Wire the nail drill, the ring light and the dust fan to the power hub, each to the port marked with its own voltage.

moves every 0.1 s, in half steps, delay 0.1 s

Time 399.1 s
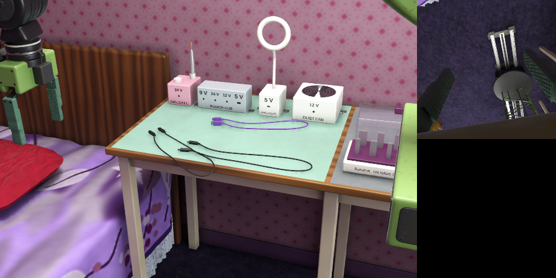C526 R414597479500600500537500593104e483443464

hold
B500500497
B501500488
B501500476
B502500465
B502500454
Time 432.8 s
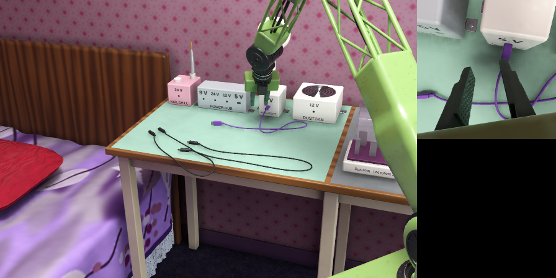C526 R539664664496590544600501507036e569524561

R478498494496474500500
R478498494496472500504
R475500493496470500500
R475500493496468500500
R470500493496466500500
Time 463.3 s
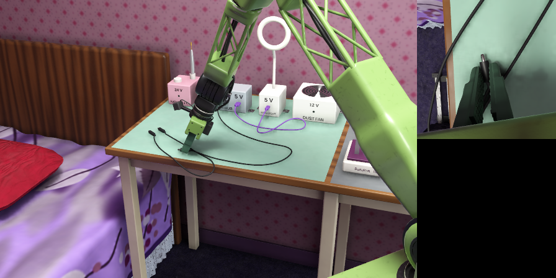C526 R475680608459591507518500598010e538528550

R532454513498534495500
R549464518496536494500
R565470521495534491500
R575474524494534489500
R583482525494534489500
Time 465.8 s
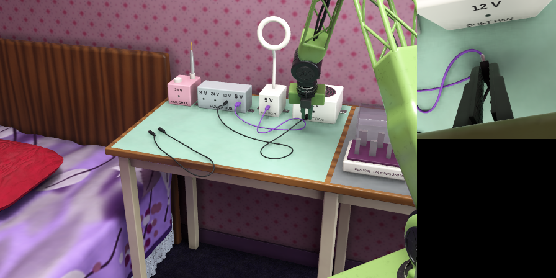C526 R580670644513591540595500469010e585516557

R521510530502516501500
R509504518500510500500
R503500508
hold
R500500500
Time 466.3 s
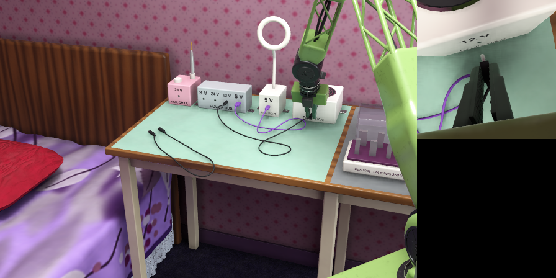C526 R584672648516591539592500461010e586519560

hold
hold
hold
R503500508
R506500516
R509502519
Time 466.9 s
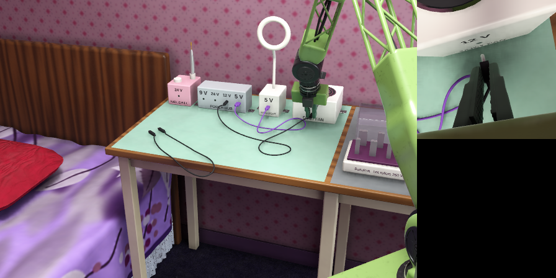C526 R584672650516591539592500462010e587519561

R508500517
R506500516502500501500
R506500516
R507500519
R507500519
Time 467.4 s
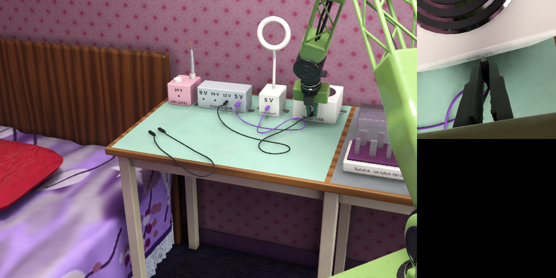C526 R585672653516591539592500462010e588521563

hold
hold
R501500507
R499500502
R498500499
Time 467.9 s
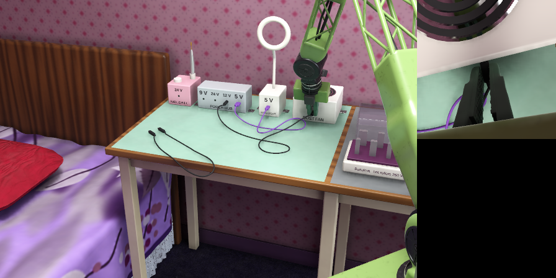C526 R586672654516591539592500462010e588521563

R499500497
hold
hold
R500500500
hold
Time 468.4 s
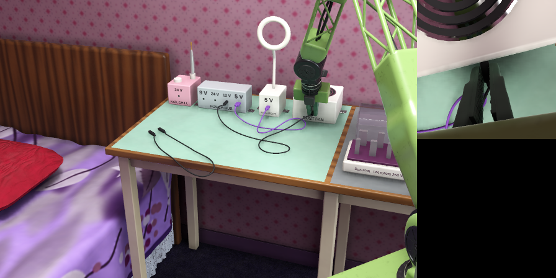C526 R586672654516590540592500462010e588521563

hold
hold
R500500500500500500513
hold
hold
hold
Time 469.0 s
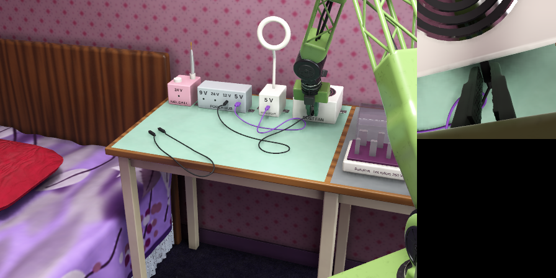C526 R586672654516591539592500462023e588521563

R495492496500496500500
R486472487500484500500
R465458480500476500505
R434462480500474500500
R406476485500474500508
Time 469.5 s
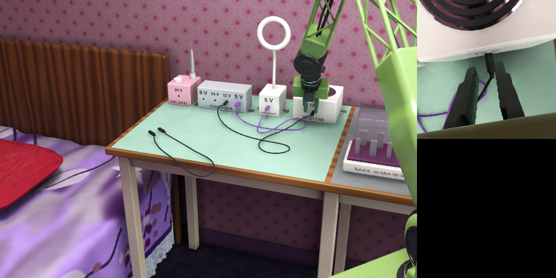C526 R582667652512590541596500471026e588517558

R391486489500476500500
R390492491500478500503
R389494492500480500500
R388494490500480500500
R388496490500478500500
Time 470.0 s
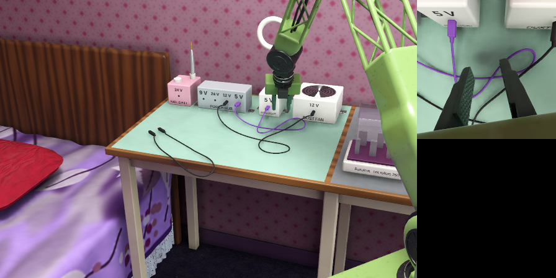C526 R551662648503590543600500494037e571515552

R389498492500476500503
R389498492499478502500
R388500490499478502500
R388500490500476500500
R388500490500476500500
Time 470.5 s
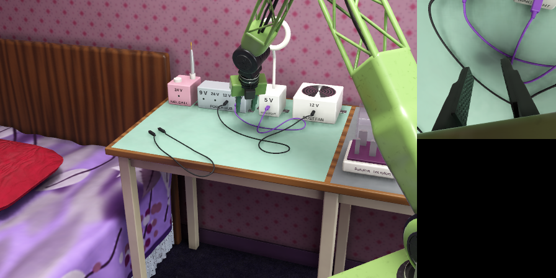C526 R521662646494591542599500515040e557519550

R388502490499478502500
R388504490501478503500
R388506490502476501500
R388508490500476500500
R390510491500478500500
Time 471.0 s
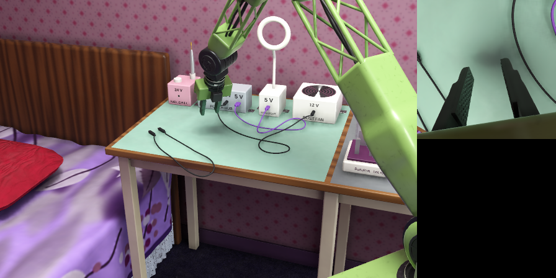C526 R493662644486590540594500534040e545523549

R391510489500478500500
R391512489499478502500
R401516494499478502500
R428522502502478501500
R455524508502480501500
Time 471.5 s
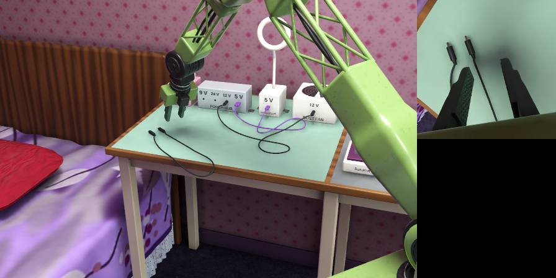C526 R462666641477591535584500555040e529534550

R479518508499486502500
R493510506
R498502504
hold
hold
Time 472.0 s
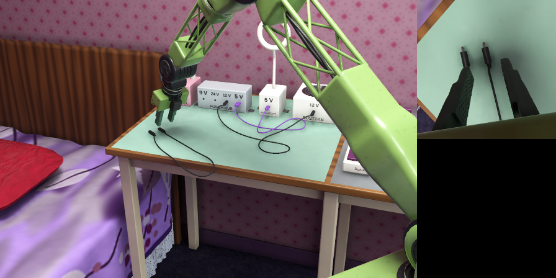C526 R458669643474591533579500561040e528537552

hold
R494516508500498500489
R487534518501498498482
R488544521501500498500
R491536514500500500495
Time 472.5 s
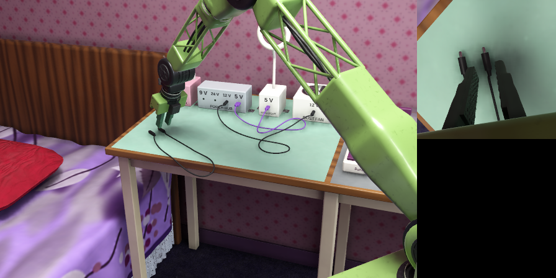C526 R456676646475591533579499562022e525543555

R494526508
R496520505500500500496
R497510501
R500504500
R500504500
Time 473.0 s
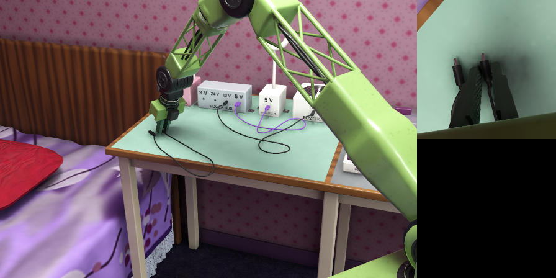C526 R455680647474591533579500562016e524546557

R500502500500500500484
hold
hold
hold
hold
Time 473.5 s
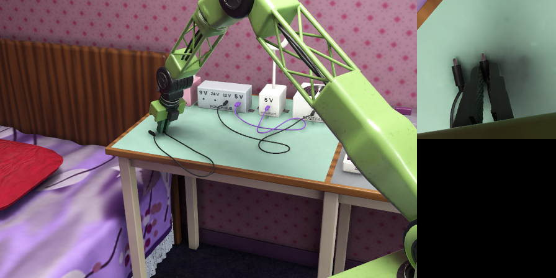C526 R455680647474591533579500562010e524546557

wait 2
R504484502500508500500
R506466505500518500500
R522448515502530501500
R541442530500538500500
R563444545500544500500
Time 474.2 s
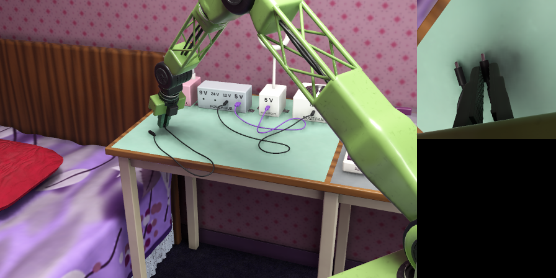C526 R458672649480591537588500548010e526541555

R577458553500546500500
R584476557501550498500
R589490561501554498500
R589504561500556500500
R588514558500554500500
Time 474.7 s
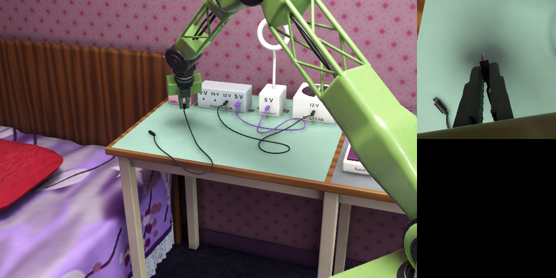C526 R480665664499591542600500504010e534541560

R579522559501550498500
R569528556501544498500
R550526550502532501500
R532516541502520501500
R517510530501512498500
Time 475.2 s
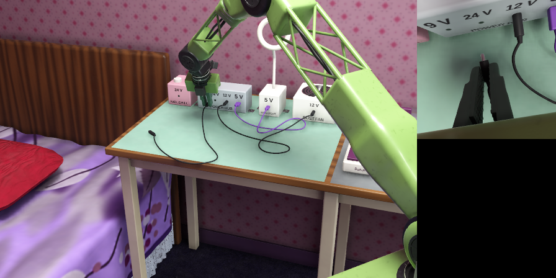C526 R498670678514591540594500465010e538551570

R509506519
R501502507500502500500
hold
hold
hold
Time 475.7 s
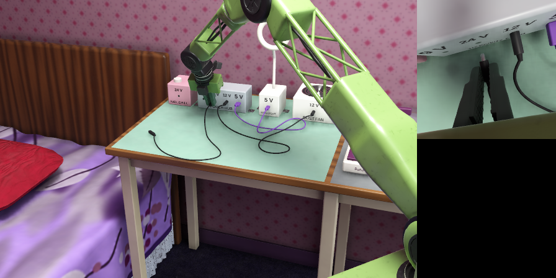C526 R499671682517591539592500461010e538553572

R500500500
hold
R502502505
R505502513
R507502519
R507500519
R505500518502498501500
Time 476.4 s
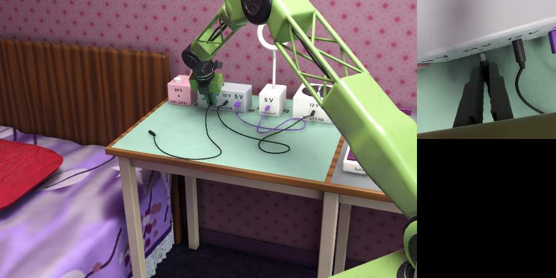C526 R501672685517591539592500461010e538555574

R506502516
R508502517
R509502519
R507502519
R505502518
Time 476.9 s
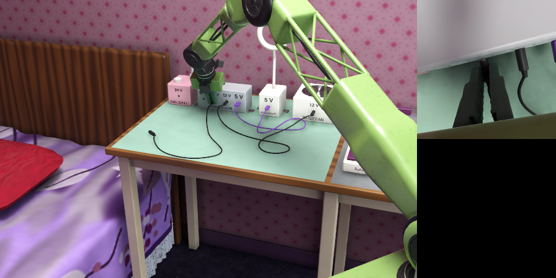C526 R501672688516591539593500462010e539556575

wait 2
R501502507
R501502503
R500502500
R501502498
hold
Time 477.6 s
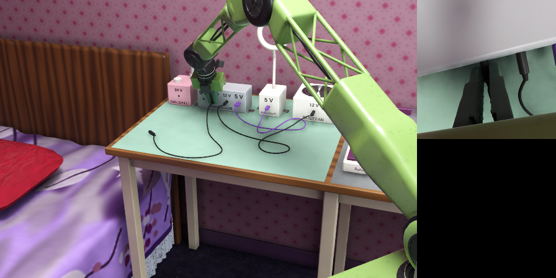C526 R501672688516590540593500462010e539556575

hold
R500500500500500500500
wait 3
R498500499500500500512
hold
hold
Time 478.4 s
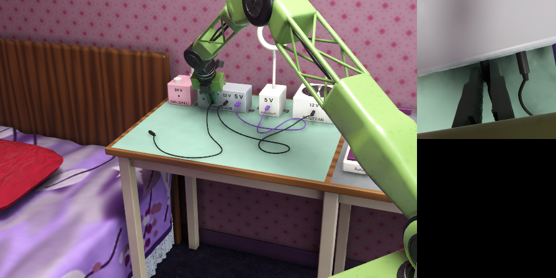C526 R501672688516590540593500463022e539556575

hold
R500492496500496500500
R493476486498488499500
R479462470498478499508
R458460452500470500500
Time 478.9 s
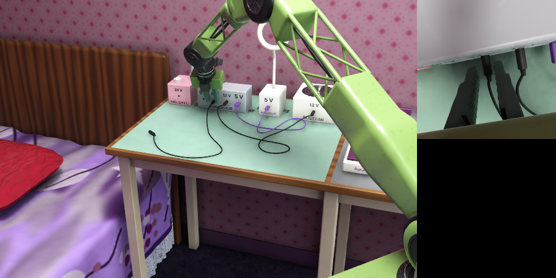C526 R499667684513590541596500471023e539551572

R444468436500466500515
R432478429500464500500
R426488426499464502500
R425492423499464502500
R427496424498464499500
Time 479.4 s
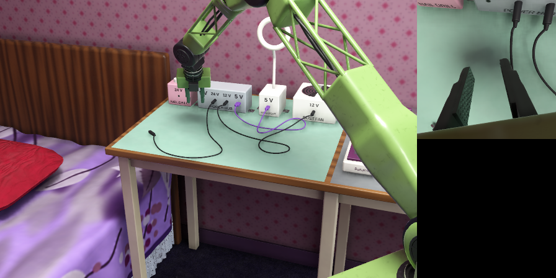C526 R481662666498590543600500504038e535539559

R427500424498464499500
R427506424500462500503
R425508423500462500500
R427510424499464502500
R428518427499464502500
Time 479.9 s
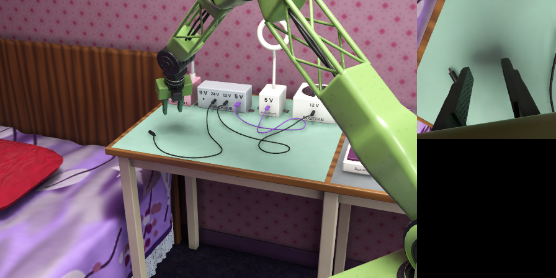C526 R461663645484590540593500538041e528534549

R437524440500466500500
R452528465498472499500
R471526491497478501500
R486518502499486502500
R494508504
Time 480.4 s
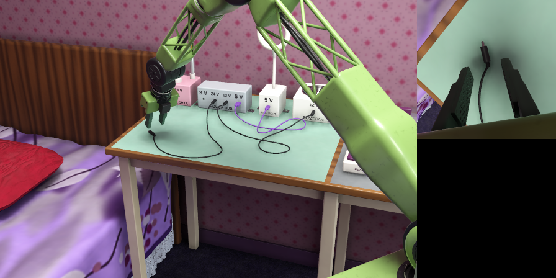C526 R450669637475590535581500558041e523537548

R499502502500498500500
hold
hold
R493518510500504500488
R488534521500506500481
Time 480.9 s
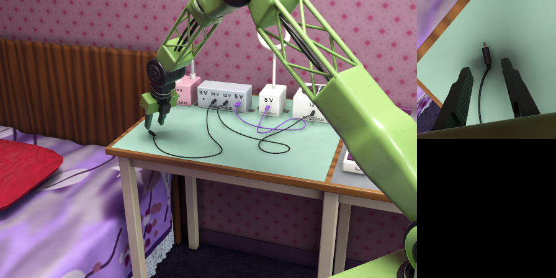C526 R449671638475590535581500558038e522539549

R485544522
R491534515500502500493
R494526508
R497518505500500500496
R499508502
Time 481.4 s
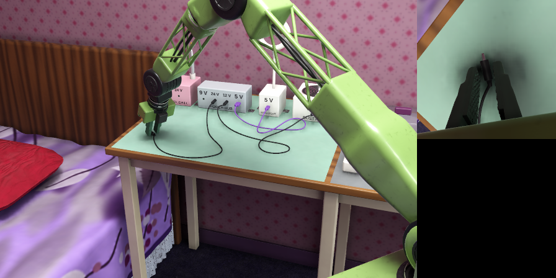C526 R447679642476591535582500557016e519546553

R499508502
hold
R500502500
R500502500500500500492
R500502500500500500492
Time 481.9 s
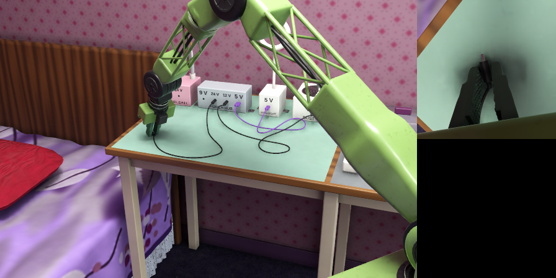C526 R447680642476591535582500557011e518547554

R500502500500500500488
hold
hold
hold
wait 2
R501482503500510500500
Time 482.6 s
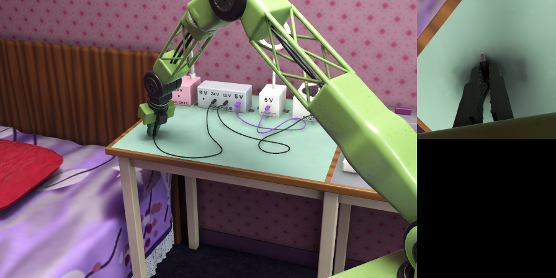C526 R447680642476591535582500557010e518547554

R505462509500520500500
R510442531500530500500
R516440556500536500500
R524448577500542500500
R528460588501546498500
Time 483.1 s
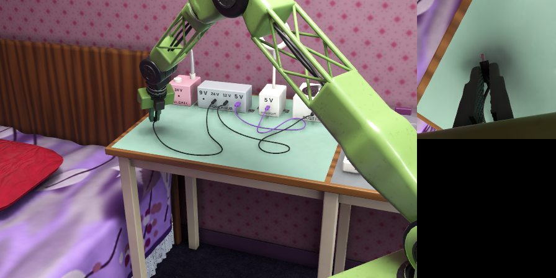C526 R450667653487591540595500531010e520545554

R530480598501548498500
R529494599502548501500
R531508598502550501500
R531516596503548499500
R529526590501544498500
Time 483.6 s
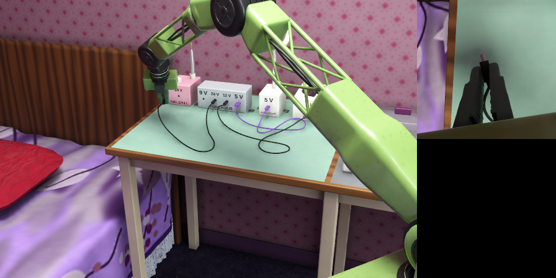C526 R459666679506591541599500486010e519564567

R526528581501538498500
R524522566502528501500
R518516550502518501500
R513508530502510501500
R508508517501506498500
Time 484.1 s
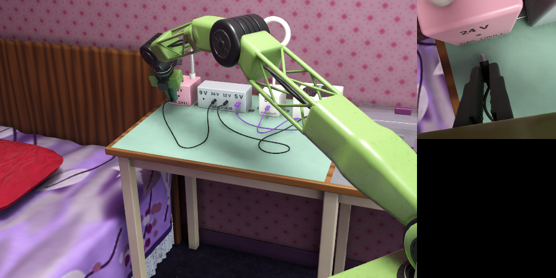C526 R465672695516591539593500463010e518584578

R505500509
hold
hold
hold
R503502508
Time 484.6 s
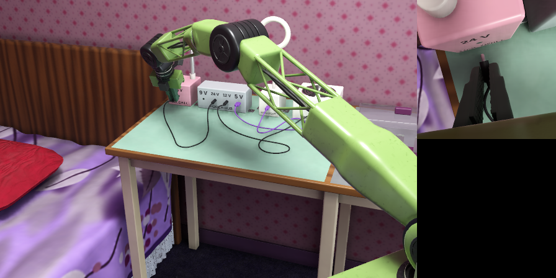C526 R465671696517591539592499461010e518586579

R506502516501500503500
R509502519
R508500517
R506500516500498500500
R507500514
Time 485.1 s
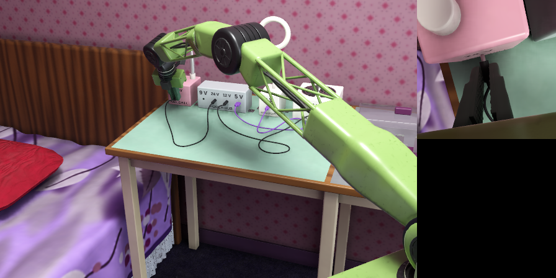C526 R467672700516591539592500462010e519589582

R506500516
R506500516
R505500513
hold
hold
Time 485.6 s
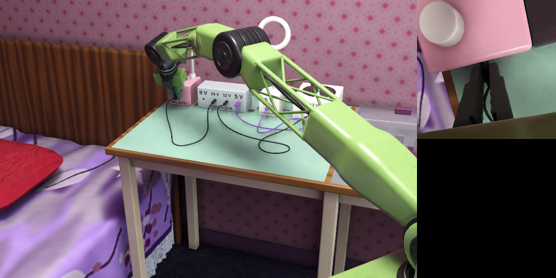C526 R467672702516591538593500462010e520591583

R500500504
R500500500
R499500497
R499500497
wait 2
R502500496500502500513
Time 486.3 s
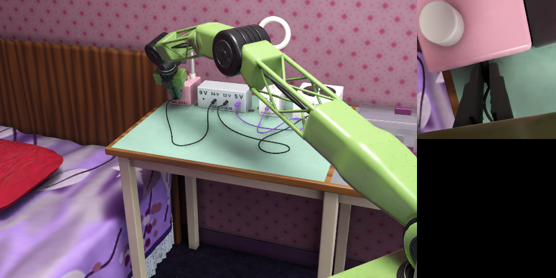C526 R467672702515591539593501462010e520590582

hold
R499500497
hold
R498492495
R495472487
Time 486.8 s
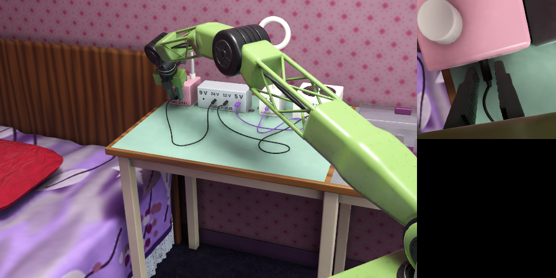C526 R467671701516591539592501462023e520589582

R489452475500500500515
R485438462
R481432451500500500531
R480430449
R482440454500500500518
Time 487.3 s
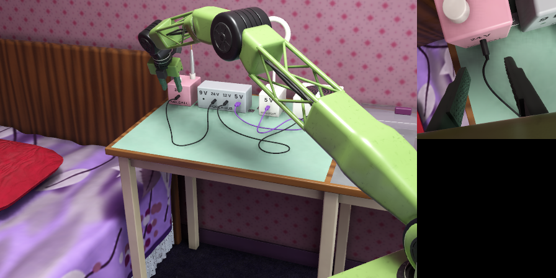C526 R463655690515591539592501462057e519574573

R486454465
R491470476498500499505
R495484487
R496492494
R499496497
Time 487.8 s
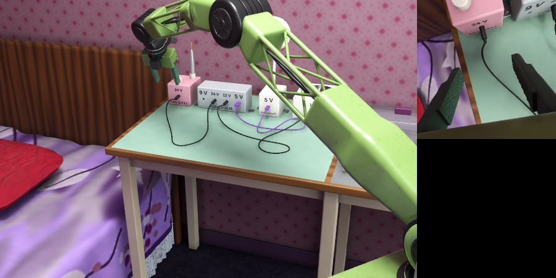C526 R460648684516591539592501462070e518567569

hold
R500500500
hold
hold
hold
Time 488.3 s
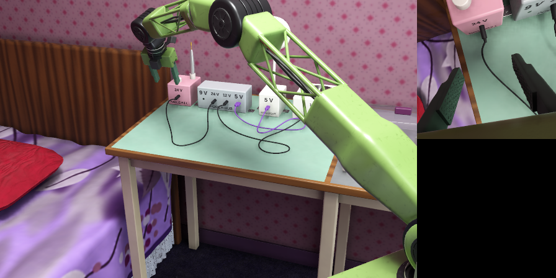C526 R460648684516591539592500462070e518567569

hold
hold
hold
hold
hold
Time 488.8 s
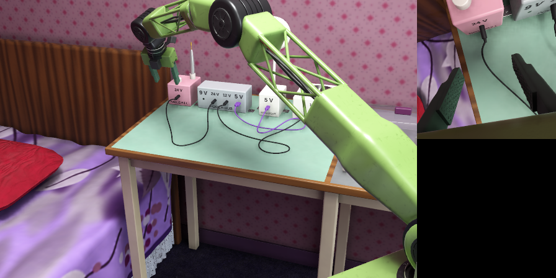C526 R460648684516591539592500462070e518567569

done
